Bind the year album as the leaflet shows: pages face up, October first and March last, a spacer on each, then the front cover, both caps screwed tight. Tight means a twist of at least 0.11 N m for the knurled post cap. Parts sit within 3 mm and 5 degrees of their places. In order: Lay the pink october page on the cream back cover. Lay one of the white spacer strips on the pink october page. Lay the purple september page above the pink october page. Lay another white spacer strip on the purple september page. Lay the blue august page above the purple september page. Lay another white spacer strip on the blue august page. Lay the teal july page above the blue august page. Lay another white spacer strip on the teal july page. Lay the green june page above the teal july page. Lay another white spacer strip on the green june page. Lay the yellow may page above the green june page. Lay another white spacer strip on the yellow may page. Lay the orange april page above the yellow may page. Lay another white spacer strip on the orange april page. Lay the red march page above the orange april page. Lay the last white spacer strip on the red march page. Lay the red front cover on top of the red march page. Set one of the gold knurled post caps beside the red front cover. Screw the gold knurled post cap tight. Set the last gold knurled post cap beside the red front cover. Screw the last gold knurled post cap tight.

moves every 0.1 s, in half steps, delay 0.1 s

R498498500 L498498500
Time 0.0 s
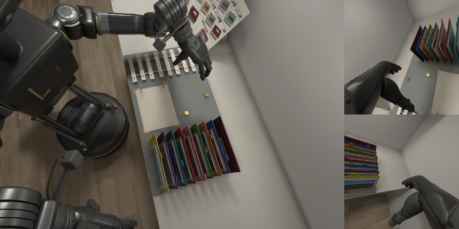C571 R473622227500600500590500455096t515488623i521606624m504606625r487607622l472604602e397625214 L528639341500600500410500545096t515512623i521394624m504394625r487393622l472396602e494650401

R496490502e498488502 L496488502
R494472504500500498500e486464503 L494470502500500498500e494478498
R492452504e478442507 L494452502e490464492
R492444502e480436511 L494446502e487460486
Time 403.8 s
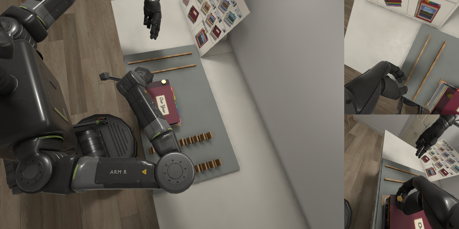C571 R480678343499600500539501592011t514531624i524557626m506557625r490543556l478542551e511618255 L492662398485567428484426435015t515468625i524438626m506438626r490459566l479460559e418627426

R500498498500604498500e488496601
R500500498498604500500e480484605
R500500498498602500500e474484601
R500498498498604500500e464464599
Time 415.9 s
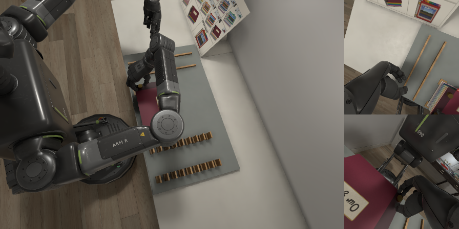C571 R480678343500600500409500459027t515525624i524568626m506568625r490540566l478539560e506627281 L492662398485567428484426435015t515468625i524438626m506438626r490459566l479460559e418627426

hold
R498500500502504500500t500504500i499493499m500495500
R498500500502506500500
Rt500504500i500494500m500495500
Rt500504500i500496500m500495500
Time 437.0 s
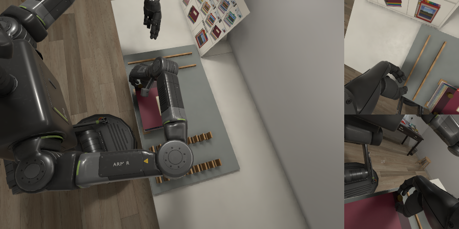C571 R480678343500600499405500531027t515526624i524567625m506568625r490540566l478539560e510624263 L492662398485567428484426434015t515468625i524438626m506438626r490459566l479460559e418627426

R498500498500386500500
R500498498500408498500
R500500498500434498500e480498559
R500498498500464498500
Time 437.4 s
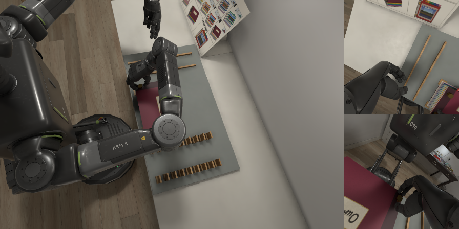C571 R480678343500600500406500466027t515526624i524567625m506568625r490540566l478539560e506626280 L492662398485567428484426435015t515468625i524438626m506438626r490459566l479460559e418627426

hold
hold
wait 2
R500498496500502498500t500503500i500497500m500497500
R500498496500504500500t500504500i500496500m500495500
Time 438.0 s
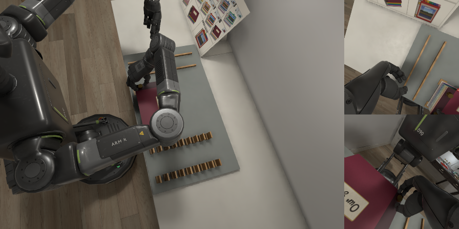C571 R480678343500600500408500460027t515526624i524567625m506568625r490540566l478539560e505625281 L492662398485567428484426435015t515468625i524438626m506438626r490459566l479460559e418627426

R500498496502504500500t500504500i500495500m500495500
Rt500504500i500495500m500495500
Rt500503500i500495500m500495500
R498498498500504500500t500503500i500495500m500495500
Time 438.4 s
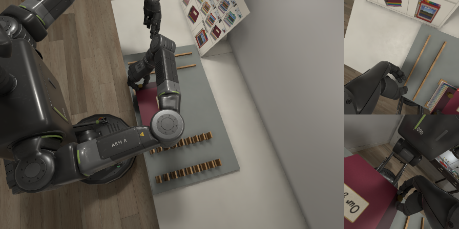C571 R480678343501600500407501462016t515531624i524561625m506562626r490540566l478539560e506625280 L492662398485567428484426435015t515468625i524438626m506438626r490459566l479460559e418627426

R498498498500520500500t500499500i500495500m500500499
R500500498500542500500t500503499i499499499m500498498
R502500498500576500500t501509497i499497498m500496498r500500498l500500498e520498437
R500498496500602500500t501511497m500495498r500500497l501500497
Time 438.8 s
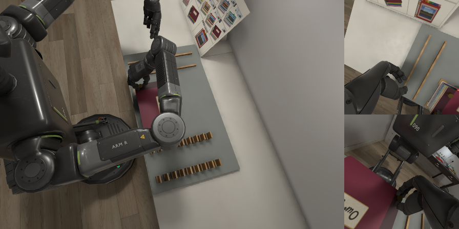C571 R480678343501600500402501482013t515531624i524559625m506561625r490540566l478539559e508625274 L492662398485567428484426435015t515468625i524438626m506438626r490459566l479460559e418627426

R500496496500616500500i499496499m500495499r500500497e520482399
R500498498502618500500t502510497i498494498m499494498r500500497l501501497
R498498498502606500500t502511497m499493497r500500497e505462416
R498496498502598500500i498493498m500493497r500500497l500500498e496436440
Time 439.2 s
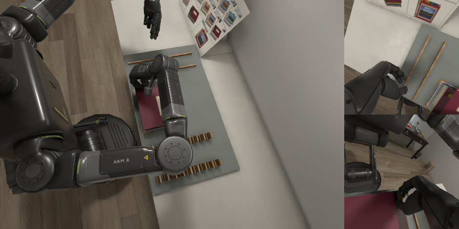C571 R480679343501600499418501557011t515534623i524559625m506560625r490540562l479540556e511620255 L492662398485567428484426435015t515468625i524438626m506438626r490459566l479460559e418627426

R500498498502588500500r500500497l500500498
R500498498502574500500l500500498e485424485
R500498498500564500500r500501498l500501498
R500498498500562500500
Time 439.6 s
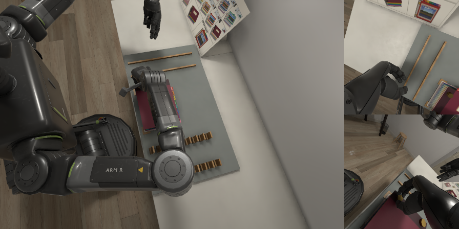C571 R480678343500600499463501593011t515533624i524559625m507560625r491540559l479540553e508605250 L492662398485567428484426435015t515468625i524438626m506438626r490459566l479460559e418627426

R500498498500562500500e492474506
R498498496500564500500r499501499l500501499e508524498 Le500500500
R500498498500566500500e516556501
R502498498500572500500e515552513
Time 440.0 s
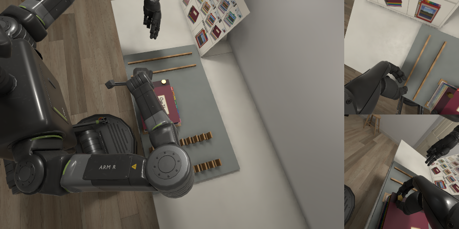C571 R480678343500600499505501600011t515533624i524559625m507560625r490541557l478541552e508605250 L492662398485567428484426435015t515468625i524438626m506438626r490459566l479460559e418627426

R500498498500586500500r500501499
R500498498500600498500
R500498498500612498500e490502600
R500498498500616500500
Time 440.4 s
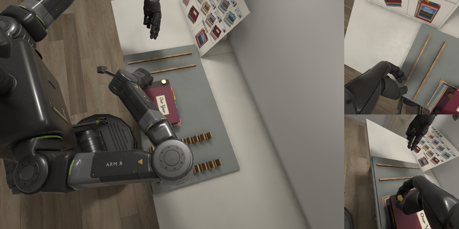C571 R480678343499600499562501578011t515533624i524559625m507560625r490542556l478542551e509610263 L492662398485567428484426435015t515468625i524438626m506438626r490459566l479460559e418627426

R500498498500620500500e472504615
R500498498500620498500
R500498496498618498500e458480598
R500498496498616500500e451464586
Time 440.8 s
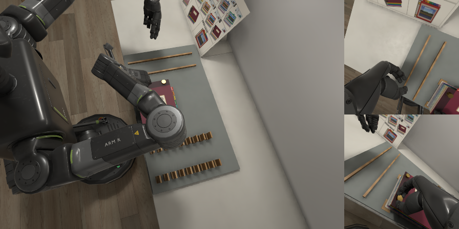C571 R480679343499600501600501506011t515533624i524558625m507559625r490542556l478542551e502610285 L492662398485567428484426435015t515468625i524438626m506438626r490459566l479460559e418627426

R500496496498600500500e468496559
R500496496500578500500e491548534
R500498496500544500500
R500498496500518500500
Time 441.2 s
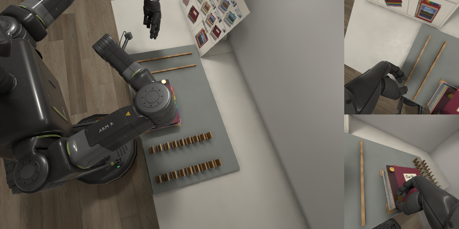C571 R480678343500600501584501445011t515532624i524558625m507559625r490542556l478542551e499614293 L492662398485567428484426435015t515468625i524438626m506438626r490459566l479460559e419627426

Rt502513496m499495499r500501499
hold
hold
R500498496500496500500t501508498i499497499m500497499
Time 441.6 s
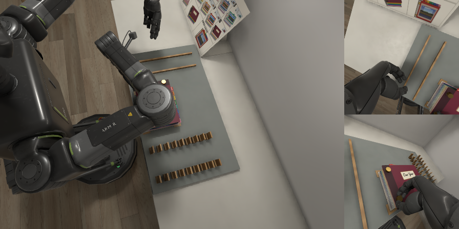C571 R480678343500600501582500442011t515532624i524558625m506559626r490543556l478542551e499614293 L492662398485567428484426435015t515468625i524438626m506438626r490459566l479460559e418627426

R500498496500494500500t500501500i500499500m500500499
Rt500499500i500501500m500501500
R500498498500496500500t500499500i500502500m500502500
R498498498500480500500t500499500i500502500m500503500
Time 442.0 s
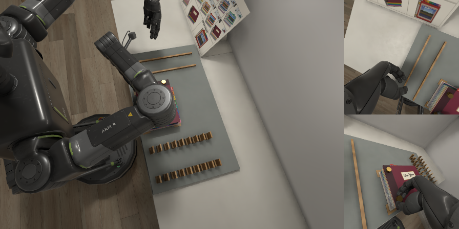C571 R480678343500600500583500444014t515530624i524559625m506560625r490543556l478542551e499614293 L492662398485567428484426435015t515468625i524438626m506438626r490459566l479460559e418627426

R498498498500460500500t500498500i500503500m500503500e503478486
R500498498500430500500t500494500i500507500m500507500r500499502l500499502
R500496498502406500500t500495500r500499504l500499503
R498498496502392500500t500498500r500497505l500499503e527474429
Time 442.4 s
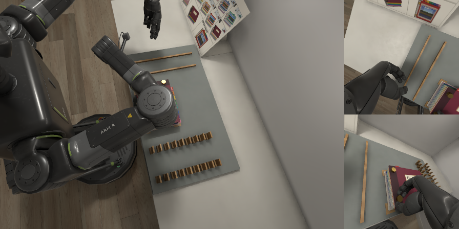C571 R480678343500600500597500477024t515526624i524565625m506566625r490542557l478541552e501609287 L492662398485567428484426435015t515468625i524438626m506438626r490459566l479460559e418627426

R500498496500388500500i500502500m501501500r500499506l501499505
R500498498500390500500
R500498498500388500500r500500504l501499504e528494393
R498496498500388500500l500500502
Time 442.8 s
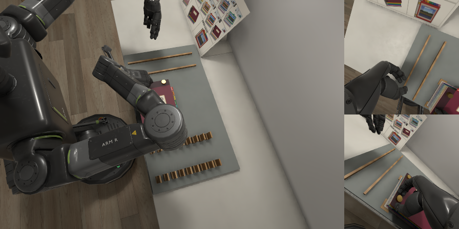C571 R480679343499600499585501552027t515526624i524568625m507568625r490541564l479540558e507606269 L492662398485567428484426435015t515468625i524438626m506438626r490459566l479460559e418627426

R498496498502390502500
R500498498502400502500r500500501l500500501e507498416
R500498496502410502500
R500496498500420502500
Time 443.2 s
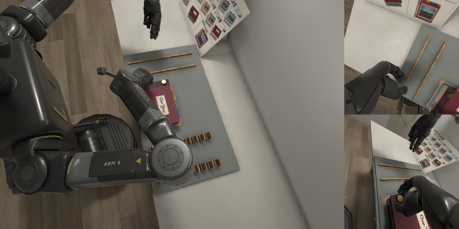C571 R480679343500600499528501596027t515526624i524568625m507568625r490540566l479539560e508605252 L492662398485567428484426435015t515468625i524438626m506438626r490459566l479460559e418627426

R500498500500426502500
R502496502502434502500
R502498500502436502500e512548490
R500498500502430500500e518588493
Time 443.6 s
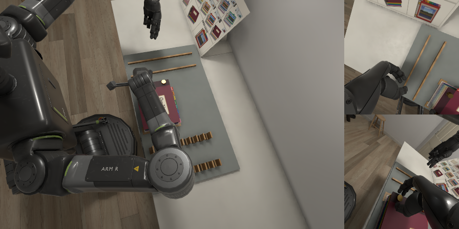C571 R480678343500600499478501597027t515526624i524568625m507568625r490540566l479539560e509607249 L492662398485567428484426435015t515468625i524438626m506438626r490459566l479460559e418627426

R498500498500424500500e516616509
R500496498500422500500e509608522
R498498496500430502500
R498498498502442500500
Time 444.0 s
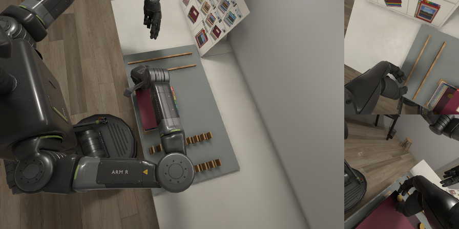C571 R480678343500600499432501573027t515526624i524568625m507568625r490540566l479539560e511627252 L492662398485567428484426434015t515468625i524438626m506438626r490459566l479460559e418627426

R498498498502468500500
R498498498500488500500
R500498498
hold
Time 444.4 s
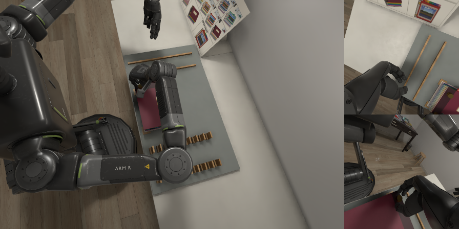C571 R480678343500600500419500558027t515526624i524568625m507568625r490540566l479539560e511629255 L492662398485567428484426435015t515468625i524438626m506438626r490459566l479460559e418627426

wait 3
R500498498
hold
hold
Rt500501500i500499500m500499500
R500498496500504498500t500505500i500495500m500495500
R498498496502506498500t500505500i500495500
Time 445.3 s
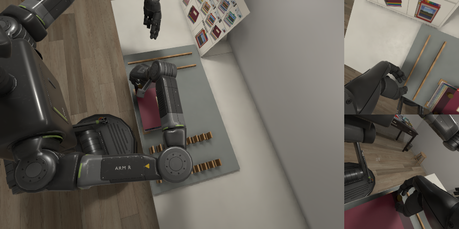C571 R480678343500600499419501559024t515527624i524566626m507566625r490540566l479539560e511628255 L492662398485567428484426435015t515468625i524438626m506438626r490459566l479460559e418627426

Rt500505500i500495500m500495500
Rt500505500i500495500m500495500
Rt500505500i500495500m500495500
R500500498500504500500t500500499m500500499
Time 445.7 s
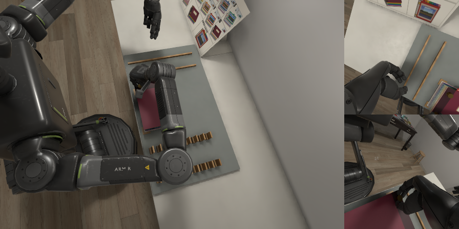C571 R480678343501600500420500561014t515532625i524561626m507561626r490540566l479539560e511628254 L492662398485567428484426435015t515468625i524438626m506438626r490459566l479460559e418627426

R500500498500520500500t501505498i499497499m499497498r500500499l500500499
R500500498500538500500t501511497i499496498m499495498r500500497l500500497
R500498498500560500500t501511497l501500497e501466466
R500498498500574500500i499495498r500500497e499444466
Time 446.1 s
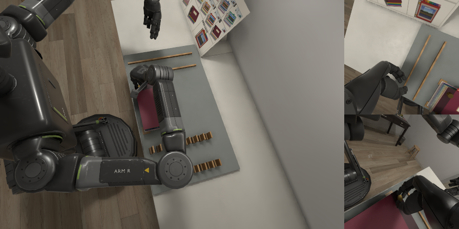C571 R480679343501600499438501578012t515533624i524560625m506560625r490540564l479539557e511625250 L492662398485567428484426435015t515468625i524438626m506438626r490459566l479460559e418627426

R500498498502580500500r500500497l501501498
R498498498502578500500m500496498r500500497l500500498e497466482
R498498498500576500500t501511497i499493498m500495498r500500497l500500498e500496496
R500498498498580500500t501512497r500500497l500500498
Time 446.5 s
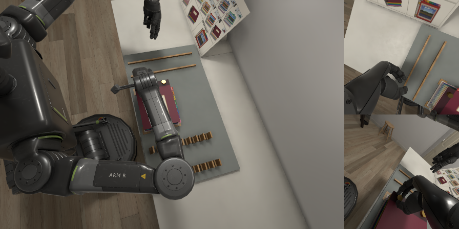C571 R480679343500600499488501599011t515534624i524560625m506560625r490540560l479539555e510618246 L492662398485567428484426435015t515468625i524438626m506438626r490459566l479460559e418627426

R500498500500584500500t501513496i498493498m500494498l500501498
R500498500502588500500r500501498l500501498
R500498500502598500500l500501498
R500498500500606500500r499501498e493502592
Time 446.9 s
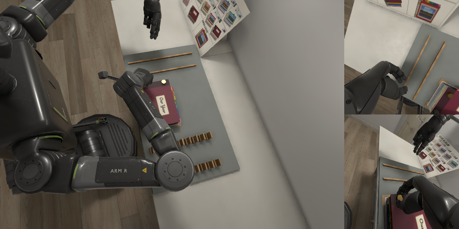C571 R480679343499600499548501588011t515534624i524560625m506559625r491541558l479541552e511620255 L492662398485567428484426435015t515468625i524438626m506438626r490459566l479460559e418627426

R502498500500610500500
R502498500498612498500
R500498498498614498500r500502499l500501499e470480613
R500498498498610500500e458438606
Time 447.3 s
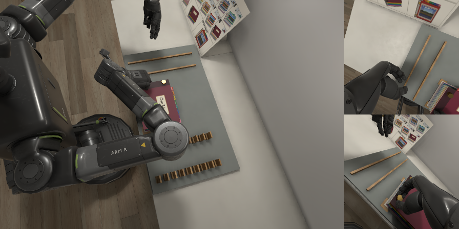C571 R480679343499600500596501529011t514533624i523559625m506559625r490542556l478541551e507620276 L492662398485567428484426435015t515468625i524438626m506438626r490459566l479460559e418627426

R500498498498612500500e448414596
R502496496498612500500e453448578
R500496496498594498500e474510553
R500498496500570500500
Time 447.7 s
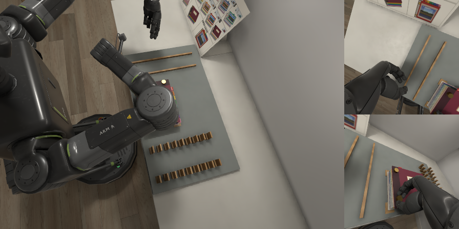C571 R480678343500600500591500458011t512533624i523559625m506559625r490543556l478542551e499611292 L492662398485567428484426435015t515468625i524438626m506438626r490459566l479460559e418627426

R500498496500540502500t505514496
R500498496
hold
hold
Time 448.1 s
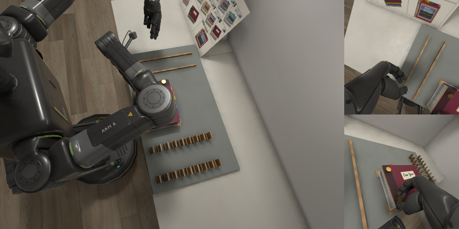C571 R480678343500600500582500442012t512533624i523559625m506559625r490543556l478542551e499614293 L492662398485567428484426435015t515468625i524438626m506438626r490459566l479460559e418627426

Rt507515495
Rt504508498i500497499m500497499
R500498496500496500500t500501500i500499500m500499500
Rt500499500i500501500m500501500
R500498498500496500500t500499500i499502500m500502500
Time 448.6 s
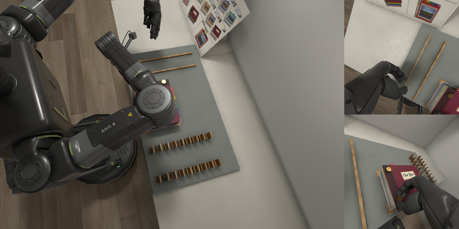C571 R480678343500600500583500444014t511531625i524559625m506560626r490543556l478542551e499614293 L492662398485567428484426435015t515468625i524438626m506438626r490459566l479460559e418627426

Rt500499500i500503500m500503500
Rt500498500i500503500m500503500
Rt502494500i500506500m500507500r500499502l500499501
Rt503495500r500498506l501498505
